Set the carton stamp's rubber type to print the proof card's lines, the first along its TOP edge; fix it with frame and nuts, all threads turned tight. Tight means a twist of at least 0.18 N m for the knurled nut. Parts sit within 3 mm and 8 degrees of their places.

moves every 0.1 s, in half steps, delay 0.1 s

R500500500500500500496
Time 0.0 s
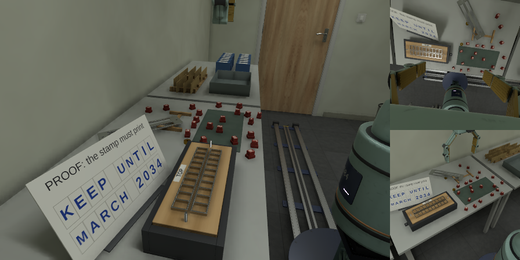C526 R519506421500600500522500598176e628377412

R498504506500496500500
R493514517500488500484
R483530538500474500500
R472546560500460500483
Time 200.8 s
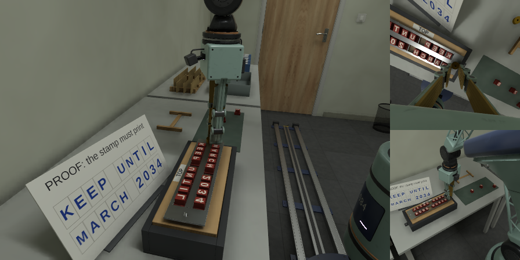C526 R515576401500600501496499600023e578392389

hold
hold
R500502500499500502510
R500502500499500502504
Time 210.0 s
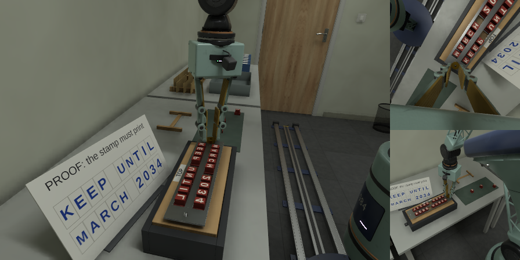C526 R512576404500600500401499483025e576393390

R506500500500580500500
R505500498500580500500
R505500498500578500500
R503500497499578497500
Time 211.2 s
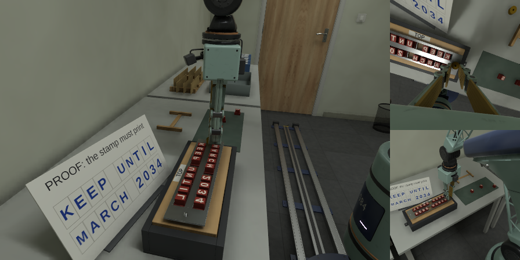C526 R515576401500600500508500600025e578392389

R499500502500504500500
hold
R499500502500500500500
R500500500499500502510
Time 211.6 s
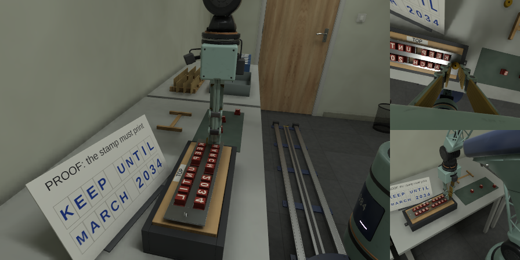C526 R515576401500600500514500599025e578392389

R500500500500500500503
hold
R499500502500478500500
R502500505500446500500
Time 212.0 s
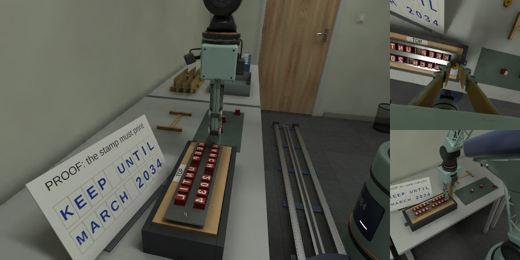C526 R515576401500600500512500599028e578392389

R503500508500426500500
R502500507500422500500
R499500508500424500500
R497500507500424500500
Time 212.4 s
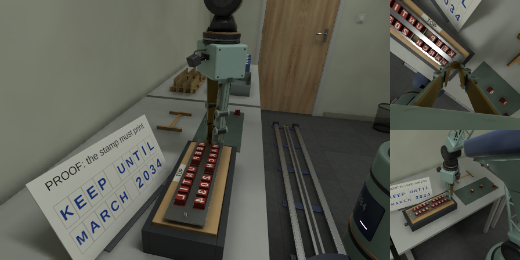C526 R516576402500600500459500591028e578392390

R495500509500422500500
R493500506502420501500
R492500505502420501500
R492498503500420500500
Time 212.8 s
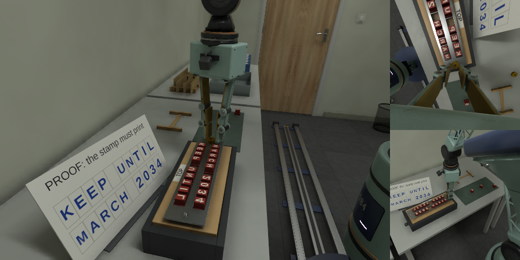C526 R515576404500600500415500552028e577393390

R490500505500420500500
R491500501499420502500
R492500499500420500500
R492500499500422500500
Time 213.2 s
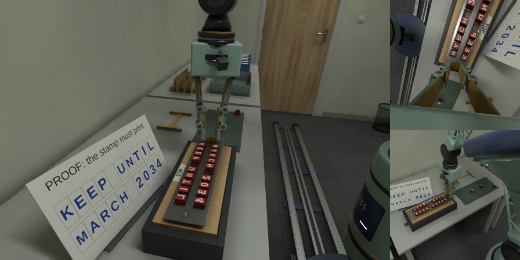C526 R513576404500600500400500493028e577393391

R493502497500420500500
R493500497499420502500
R493500495499420502500
R497500492500420500500
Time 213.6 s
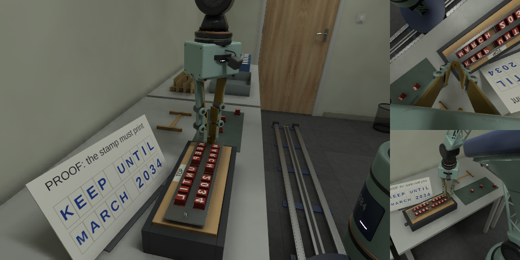C526 R511576404500600500422500437028e575394390

R499500491500418500492
R498500493500440500500
R500500496500474500500
hold
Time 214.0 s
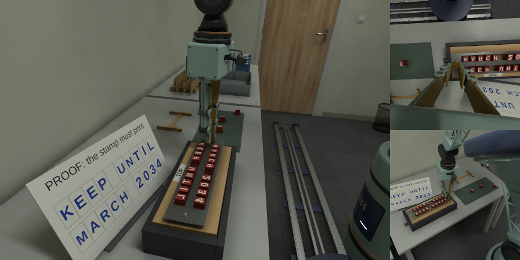C526 R510576402500600500462500407024e575394390

R500500500
R501500503499522502495
R503500503499556502500
R502502505500578500500
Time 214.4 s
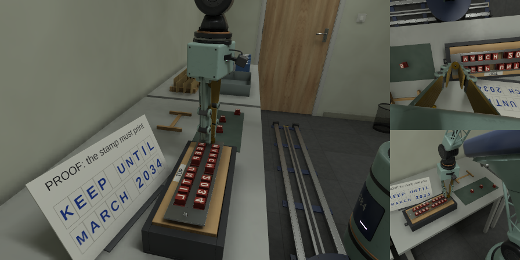C526 R511576403499600500452500412023e575393390

R505502504499582497500
R505502504501582498500
R506502502500582500500
R506502502500580500500
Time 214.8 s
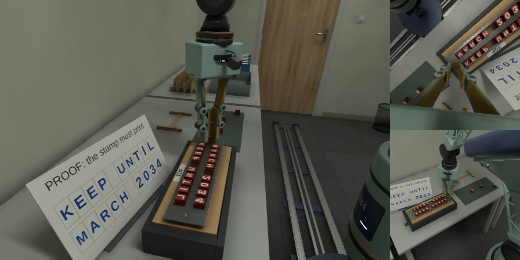C526 R512576404500600500410500457023e576393390

R506502502500580500500
R506502500501580498500
R505500498501580498500
R505502498500580500500
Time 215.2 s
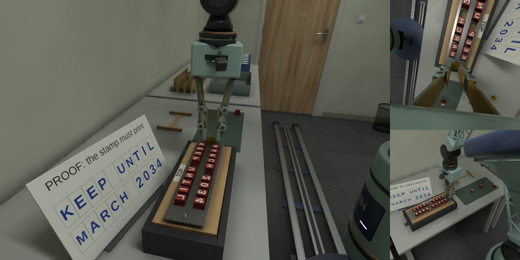C526 R513576404500600500401500516023e577393390

R505502498500582500500
R503502497498582499500
R503500497498580499500
R502500494500580500500
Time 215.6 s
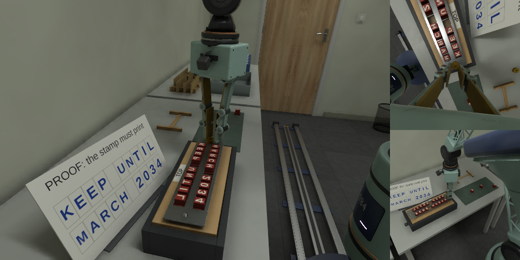C526 R515576403500600500429500570023e578392390

R502500494500580500500
R500500494498580499500
R500500494497580501500
R498500495500578500500
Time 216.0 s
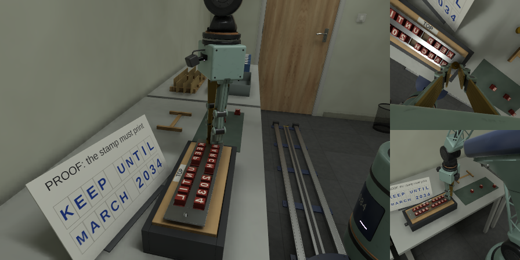C526 R515576402500600500482500598023e578392389

R499500497500552500500
R498500499498520499500
hold
R499500502499500502500
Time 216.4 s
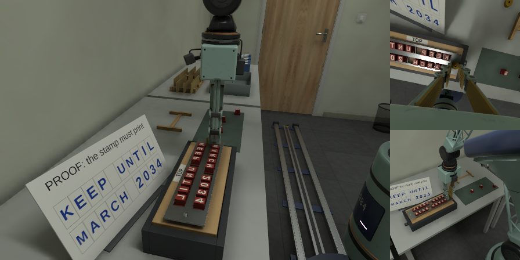C526 R515576401501600500513500599023e577392389

hold
hold
R497500501501500498510
R497500501500500500504
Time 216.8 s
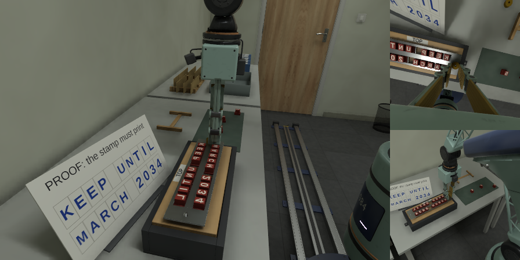C526 R515576401500600500513500599023e578392389

hold
hold
R500500500502498501500
R503500503502474501500
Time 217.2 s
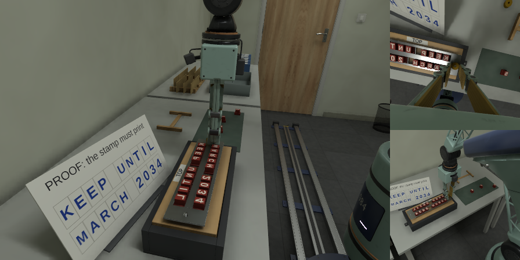C526 R515576401500600500513500599028e578392389

R505500504500442500500
R503500508500426500500
R502500507500422500500
R499500508501422498500
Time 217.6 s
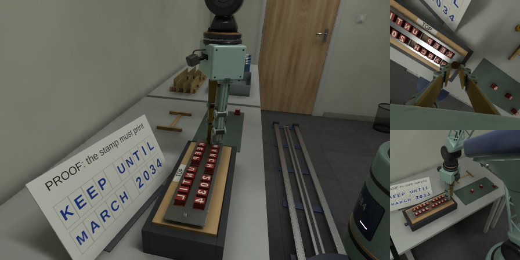C526 R516576402499600500470500596028e578392389

R495500509501422498500
R493500506500422500500
R493500506500422500500
R492500505502422501500
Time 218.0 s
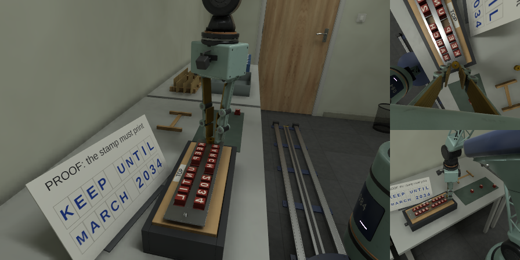C526 R515576404500600500422500562028e578392390

R490500505500420500500
R490500503500420500500
R491500501500420500500
R492500499499420502500
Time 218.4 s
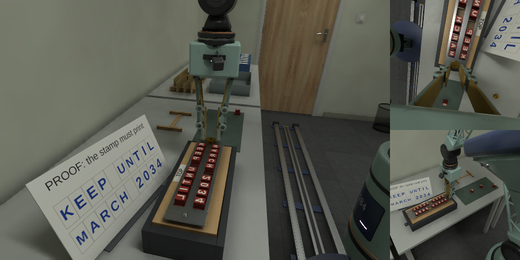C526 R513576404500600500400500506028e576393391

R492500499499420502500
R493502497500420500500
R493500495500420500500
R493500495500420500500
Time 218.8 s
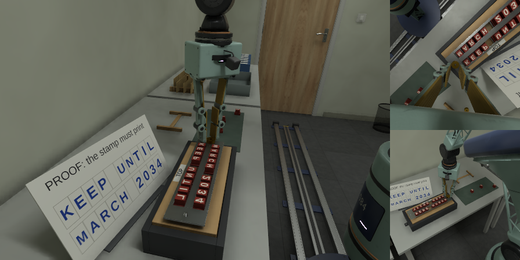C526 R511576404500600500415500447028e575394391

R497500492499420502500
R497502490499420502493
R500500494500446500500
R501498498500480500500
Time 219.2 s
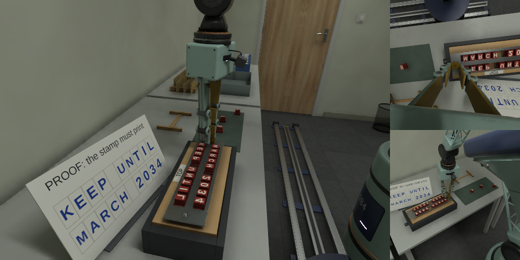C526 R510576402500600500459500409028e575394390

hold
R500500500500502500492
R501500503500528500500
R503500503500562500500
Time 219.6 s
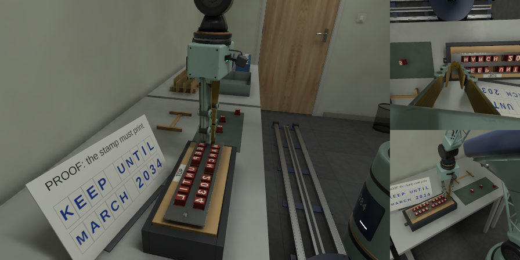C526 R510576402500600500460500408025e575394390

R504500506500580500500
R505500504500582500500
R505500504500582500500
R506500502500580500500
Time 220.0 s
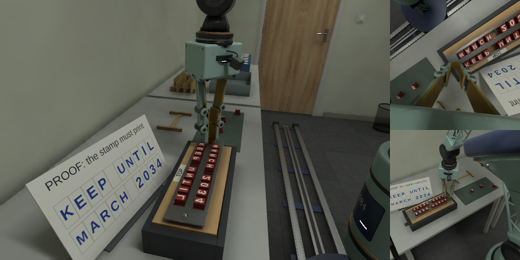C526 R511576403499600500416499446025e576393390

R506500502501580498500
R506500500501580498500
R504500500500580500500
R505500498498580499500
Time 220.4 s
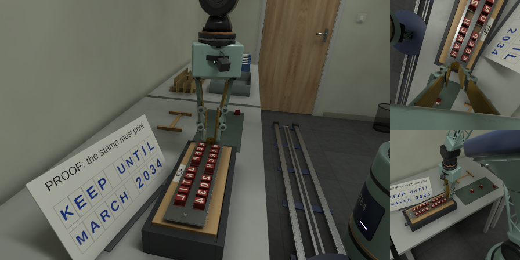C526 R513576404499600500400499505025e576393390

R505500498498580499500
R503500497500580500500
R503500497501580498500
R502500494498578499500
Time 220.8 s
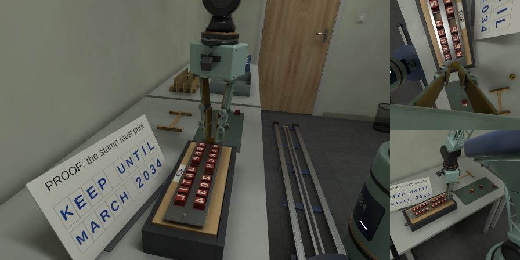C526 R515576403500600501421499561025e577392390

R500500494497578501500
R500500494497580501500
R498500495500580500500
R498500495500580500500
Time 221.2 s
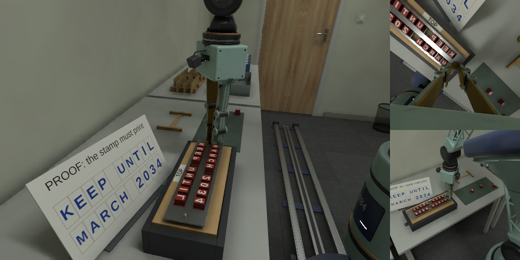C526 R515576402500600501470499595025e578392389

R498500495499574502500
R497500497497546501500
hold
R497500501500502500500
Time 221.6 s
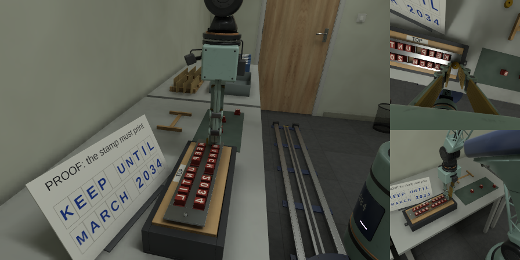C526 R516576401500600500513500599025e578392388

hold
hold
R497500501500498500510
R497500501500498500503
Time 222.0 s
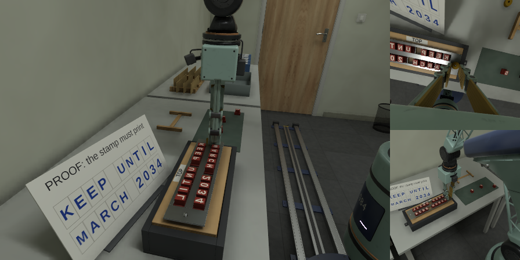C526 R515576401500600500514500599025e578392389

R497500503500494500500
R500500504500466500500
R504500506500436500500
R503498508499424502500
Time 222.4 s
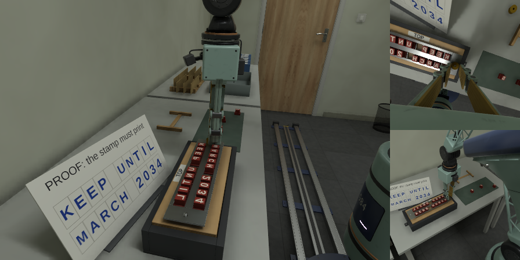C526 R515576401500600500497500600028e577392389

R499500508499422502500
R497500507500422500500
R495500507500422500500
R495500507500422500500
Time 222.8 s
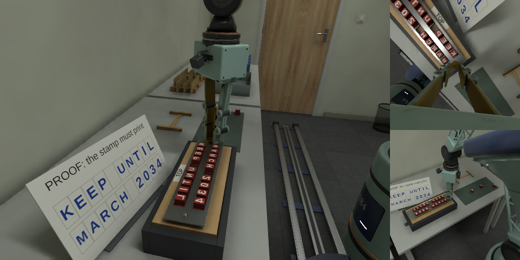C526 R515576403500600500441500581028e578392390

R493500506502422501500
R492500505502420501500
R492500503500420500500
R490500503500420500500
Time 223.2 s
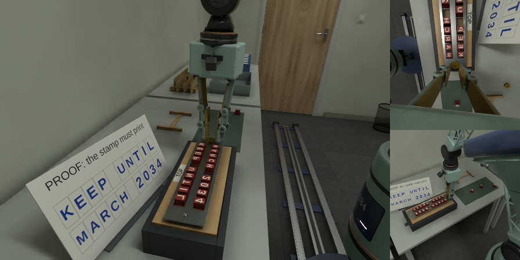C526 R514576404500600500405500533028e577393390

R491500501500420500500
R492500499500420500500
R492502499500420500500
R493500497500422500500
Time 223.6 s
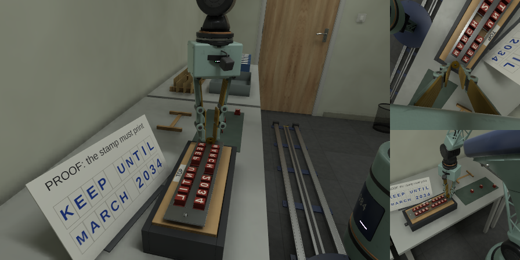C526 R512576404500600500404500472028e576393391

R493500495499422502500
R494500493499420502500
R497500492500418500500
R499500491500422500492
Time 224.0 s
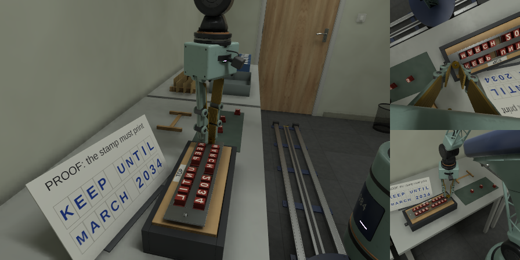C526 R510576403500600500437500422028e575394390

R500500494500452500500
hold
hold
R500500500499506502500
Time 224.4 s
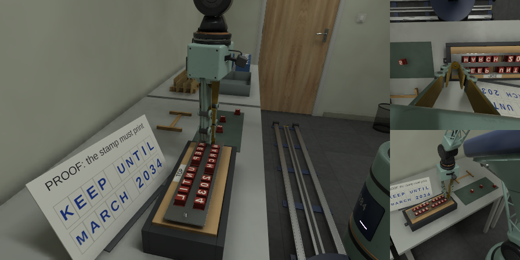C526 R510576402500600500463500407024e575394389

R501500503499536502495
R502500505500568500500
R504500506499582497500
R505500504500582500500
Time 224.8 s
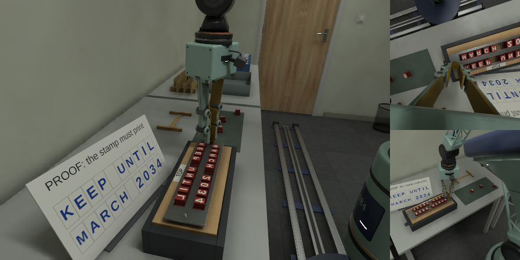C526 R511576403500600500434500425023e575394390

R505500504502580501500
R506500502501578498500
R506500502499580497500
R506500500498580499500
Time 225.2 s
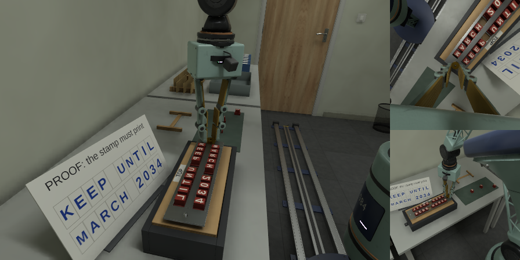C526 R512576404500600500403500477023e576393390

R506500500500580500500
R505500498501580498500
R505500498501580498500
R503500497500580500500
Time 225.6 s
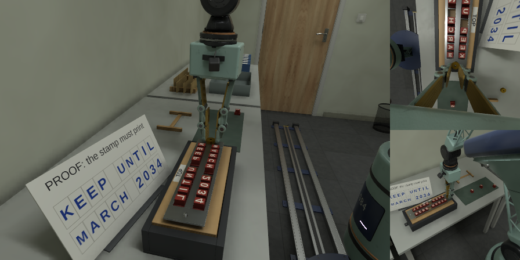C526 R514576403500600500407500537023e577393390

R504500495497580501500
R502500494498580499500
R502500494501580498500
R500500494500578500500
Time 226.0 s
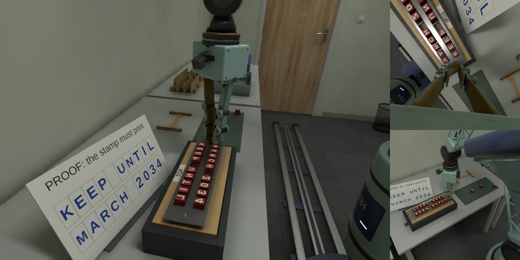C526 R515576402500600500446500584023e578392390

R500500494499580502500
R498500493497580501500
R498500495498570499500
R497500497499538502500
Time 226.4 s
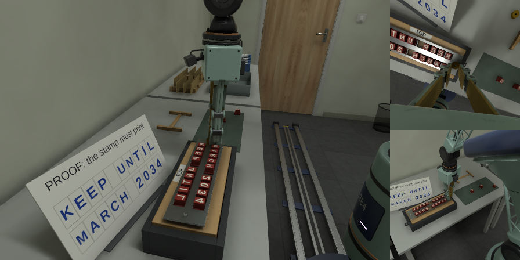C526 R515576401501600501503499600023e578392389

R498500499499510502500
R497500501
hold
R497500501500500500510
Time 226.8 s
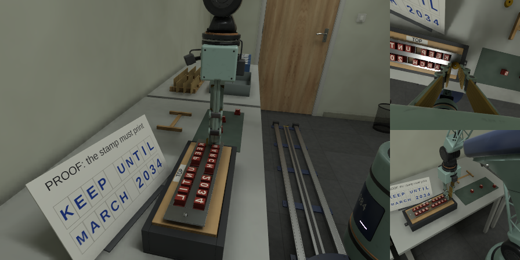C526 R515576401501600500513500599023e577392389

R497500501501500503504
hold
hold
R502500501500490500500
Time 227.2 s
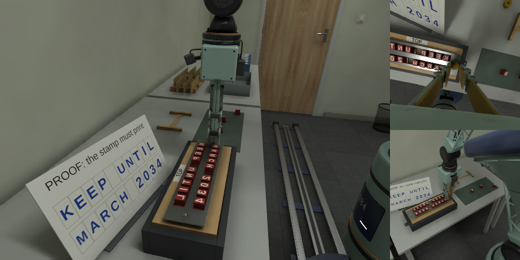C526 R515576401499600500514500599028e578392389

R503500503501460498500
R504500506500434500500
R502500507500424500500
R501498509500422500500
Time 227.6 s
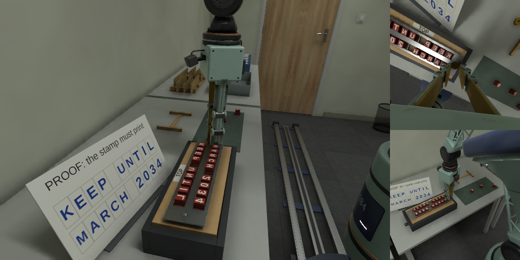C526 R516576402500600500479500598028e578392389

R497500507500422500500
R495500507500422500500
R493500506500422500500
R493500508500422500500
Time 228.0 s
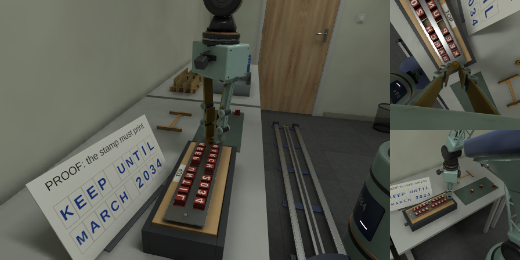C526 R515576403500600500427500569028e578392390

R492500505500420500500
R490500503502420501500
R490500503502420501500
R491500501500420500500
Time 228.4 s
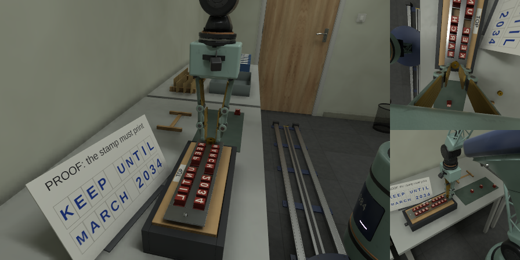C526 R513576404500600500401500515028e577393391

R492502499500420500500
R493500497500420500500
R493500497500422500500
R491500495499422502500
